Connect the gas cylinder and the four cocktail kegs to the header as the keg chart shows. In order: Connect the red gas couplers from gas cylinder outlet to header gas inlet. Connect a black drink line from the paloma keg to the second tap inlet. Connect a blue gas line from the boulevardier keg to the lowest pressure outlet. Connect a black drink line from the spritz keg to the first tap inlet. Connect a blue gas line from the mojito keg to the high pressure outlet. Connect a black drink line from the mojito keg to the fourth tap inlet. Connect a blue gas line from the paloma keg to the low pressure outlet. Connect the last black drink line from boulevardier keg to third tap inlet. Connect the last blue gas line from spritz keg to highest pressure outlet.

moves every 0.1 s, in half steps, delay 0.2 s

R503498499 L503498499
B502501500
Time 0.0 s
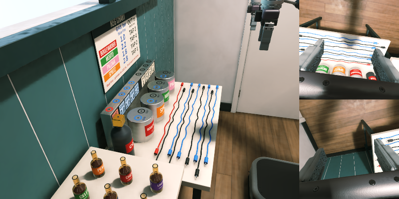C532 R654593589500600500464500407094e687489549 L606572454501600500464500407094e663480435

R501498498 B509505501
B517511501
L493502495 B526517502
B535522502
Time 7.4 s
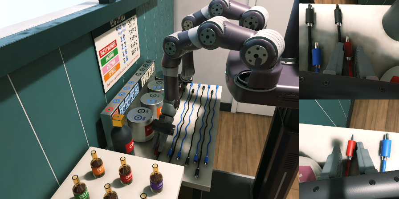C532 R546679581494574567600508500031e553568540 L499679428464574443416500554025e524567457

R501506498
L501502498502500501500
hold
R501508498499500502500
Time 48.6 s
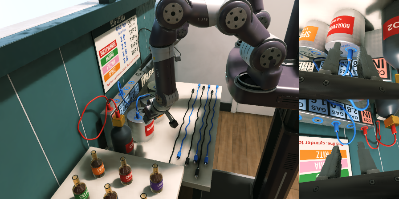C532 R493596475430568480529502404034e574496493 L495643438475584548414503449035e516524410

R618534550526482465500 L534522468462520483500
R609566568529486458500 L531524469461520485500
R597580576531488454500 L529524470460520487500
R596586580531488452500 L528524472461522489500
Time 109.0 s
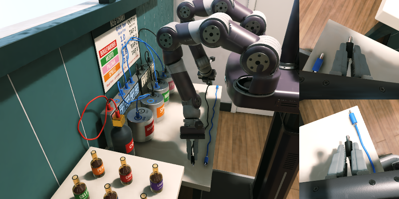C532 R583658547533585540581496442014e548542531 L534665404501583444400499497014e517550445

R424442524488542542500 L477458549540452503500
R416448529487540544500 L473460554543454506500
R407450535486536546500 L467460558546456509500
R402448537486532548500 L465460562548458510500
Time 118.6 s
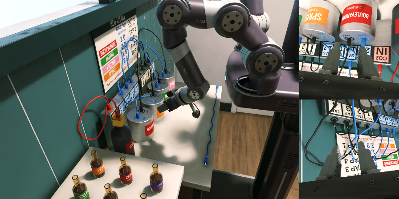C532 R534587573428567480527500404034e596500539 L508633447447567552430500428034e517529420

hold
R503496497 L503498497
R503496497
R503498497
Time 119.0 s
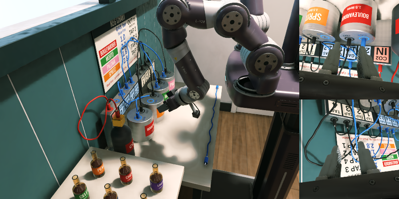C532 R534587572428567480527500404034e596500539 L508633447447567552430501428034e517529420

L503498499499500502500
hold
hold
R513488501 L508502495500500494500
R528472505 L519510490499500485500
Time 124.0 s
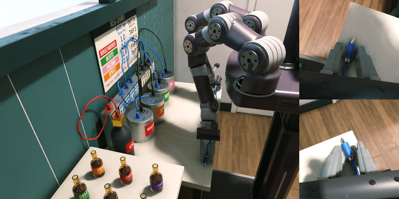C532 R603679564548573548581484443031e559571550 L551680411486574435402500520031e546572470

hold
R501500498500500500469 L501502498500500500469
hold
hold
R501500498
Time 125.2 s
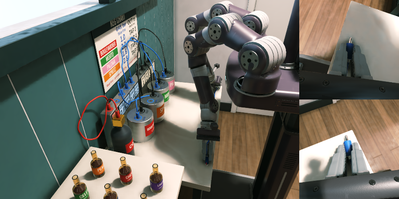C532 R603678564548573548581485443015e559571550 L551679411486574435402500520014e546571470

R446424473492534516500 L475444520522458500500
R433424457489540524500 L467438524529450503500
R425438445485540528500 L458436525533450504500
R419452432481540531500 L450434524535450509500
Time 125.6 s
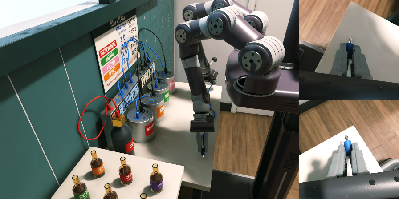C532 R592664559548580536570490429015e555551545 L546668416501583445400498496014e533553460

R415462426480538535500 L443434525538452513500
R413470421479536537500 L432432527539456515500
R413474419477536538500 L421430527540460520500
R411474418476534540500 L411428525542464525500
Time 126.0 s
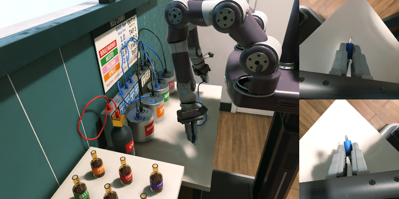C532 R575656544534593514551494414015e554534537 L534655422508595470408496462014e526530441

R411474420477534543500 L404424525543466527500
R411472420479532543500 L402422526542472529500
R409472420479528543500 L399418527540480530500
R408470421482524542500 L399418527538486530500
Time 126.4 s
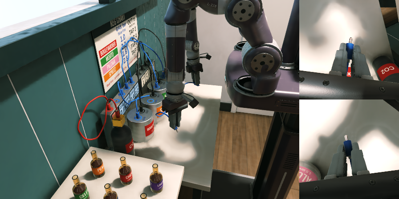C532 R556651528508600494531492405015e554524531 L514640428494600500421495439014e531513424

R409468424484522541500 L397416527537488532500
R409468424488518542500e507488443 L397416529535492533500e518484477
R409468424490514543500 L399418529533496532500
R409466426493510545500 L397430539533502532500
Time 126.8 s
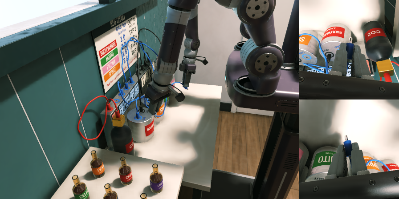C532 R538645512478596485519489402015e555520520 L493623434471593524427496431014e537505416

R407466430497508546500 L395446554532508529500
R403470435501508548500 L401474573531514525500
R396474442503508546500 L411500586529518520500
R391482454506510545500 L423526594525518514500
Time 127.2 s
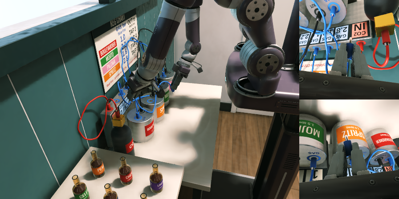C532 R518638497448584486515493401015e554521506 L471612444456578545425496434014e533508414

R393488465507510543500 L435538595522516511500
R418496479504506527500 L456536575
R445500492 L474526550
R475500497 L492512527
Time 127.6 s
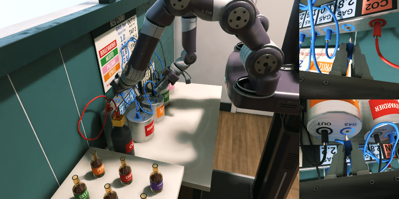C532 R497636490427568492510500401015e550528495 L456619462456567560419500441014e521522420

R494498500 L502506511500500500500
hold
hold
hold
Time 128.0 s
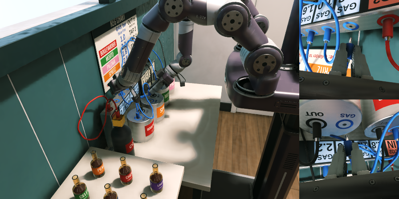C532 R494636489426567492510500401015e549530495 L455620465456567560419500441014e520524422

hold
hold
R503500503
L504498501
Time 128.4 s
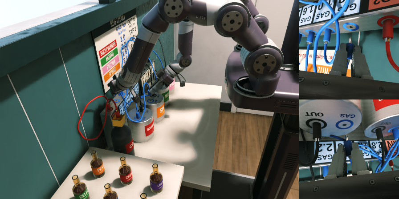C532 R494636489427567492510500401015e549530495 L455621465456567560419500441014e520524422

hold
hold
hold
R503504499 L504506501
R504512500 L505514504
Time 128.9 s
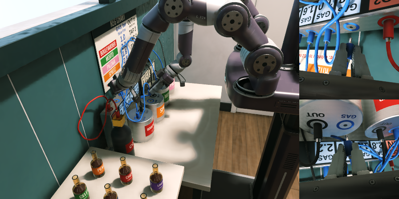C532 R494637490427567492510500401014e549530495 L455621465456567560419500441014e520524422

R504516500 L505520504
R504514500 L505518504
R504508500
L504502501
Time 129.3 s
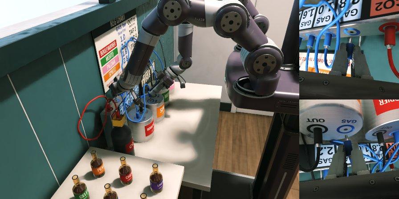C532 R494640489427568492510500401014e547533495 L455625466456567560419500441014e518527423

R502498501
hold
hold
hold
R502502501 L503502499
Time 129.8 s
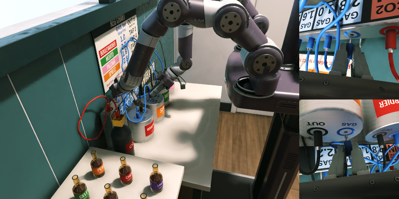C532 R494640489427567492510500401014e547533495 L455625466456567560419500441014e518528423

R500506500 L503506499
R500510500 L503510499
R503514499 L502514501
R504516500 L502516501
R504516501 L504516501
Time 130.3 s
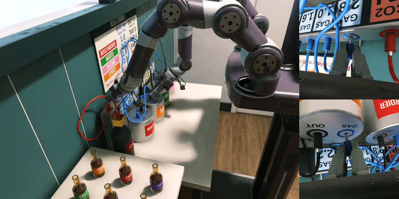C532 R494642489427567492510500401014e546535495 L456627466456567560419500441014e517529423

R504512501 L504514500
hold
R502510501
hold
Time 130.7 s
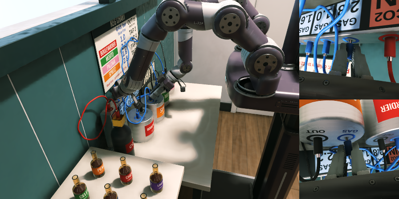C532 R494644489425566492510500401014e546537495 L455628466455566561419499441014e517531423

hold
R502516501 L504518500
R503526499 L504530500
R504534500 L504538500
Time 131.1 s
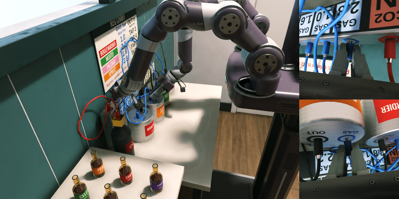C532 R494644489426566492510500401014e545538495 L455629466455566561419499441014e516532423

R504540500 L504544500
R503540499499500491500 L504546501
hold
hold
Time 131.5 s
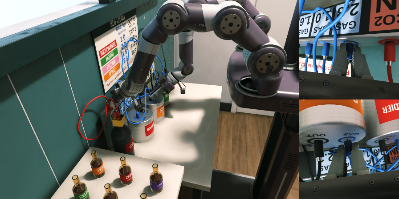C532 R494646490423563493509501400014e544542495 L455630466454563562419498441014e516534423

R503532499 L504544501
R503534499 L504546501
R503536499
R502538501
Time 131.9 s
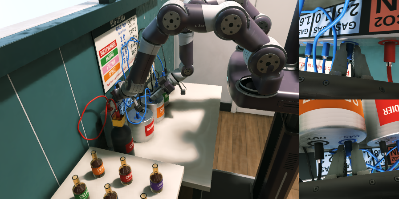C532 R494646490422563493509501400014e544542495 L455630466454563562419498441014e515534423

L504548501
hold
hold
R504520500 L504526501
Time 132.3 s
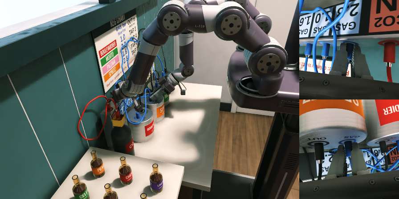C532 R494646490422562493509500400014e544543495 L455630466453563562419498441014e515535423

R503506499 L504508501
R503500499 L504500501
R503494499 L506494500
L506492500
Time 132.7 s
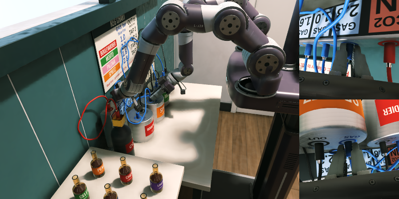C532 R494646490425565492510500400014e545540495 L455630466456566561419500441014e516532423

hold
R503494499
hold
R504496500 L504496500
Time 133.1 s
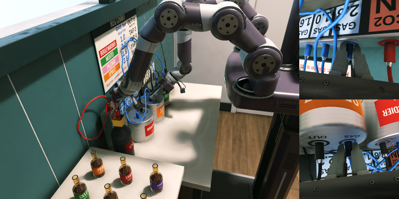C532 R494646490426567493510500400014e545539495 L455630466456567560419500441014e517531423

hold
hold
hold
R504496500500500500520 L504496500500500500520
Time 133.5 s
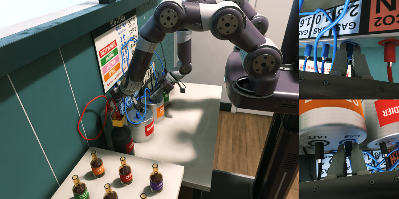C532 R494646490426567493510500400014e545539495 L455630466456567560419500441014e517531423

hold
hold
hold
L502500501
R510494502 L509486493
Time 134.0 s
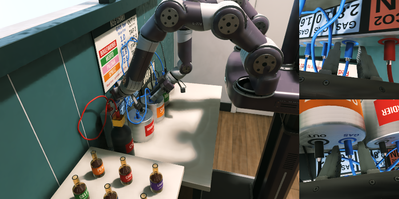C532 R495645490426567493510500400034e545538495 L456629466456567560419500441034e517531423

R521484502 L519464478
R538470502 L535436460
R554462504 L546416443
R563462503 L551406434
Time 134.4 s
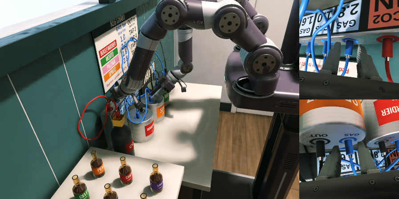C532 R497643490427567493510500400034e547535495 L458625463456567560419500441034e520524420

R565464504 L555406431500502500500
R566472502 L562414430
R567478498 L566426429
R557488496 L561452442
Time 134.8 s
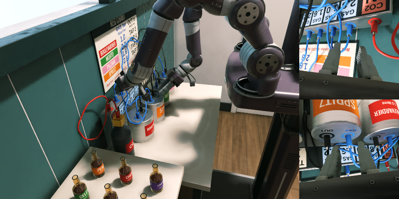C532 R511635491426567493510500400034e552528495 L470604447456567560419499441034e534507411

R542494497 L551478457
R522500498 L530494477
R509500499
hold
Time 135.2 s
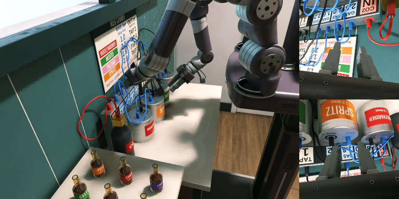C532 R520633490426567493510500400034e554527494 L479597438456566560419500441034e542500406

hold
hold
hold
L504496500
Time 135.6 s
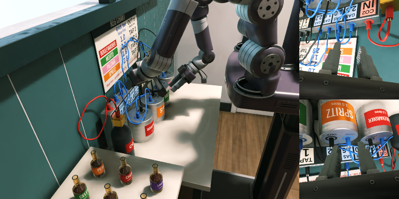C532 R520633490426567493510500400034e554527494 L480598438457567561419500442034e542500406

hold
R504500501 L503496499
hold
hold
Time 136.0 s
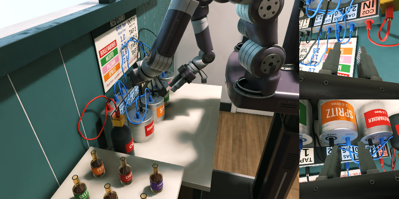C532 R520633490426567493510500400034e554527494 L480597438457567561419500442034e543500405

hold
hold
hold
hold
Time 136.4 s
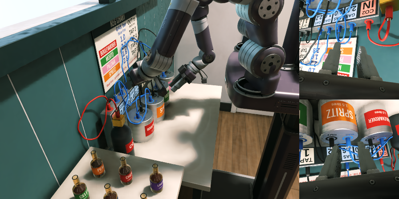C532 R521634490426567493510500400034e554527494 L480597438457567561419500442034e543500405

hold
hold
hold
hold
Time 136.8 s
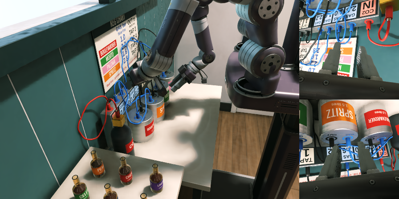C532 R521634490426567493510500400034e554527494 L480597438457567561419500442034e543500405

done
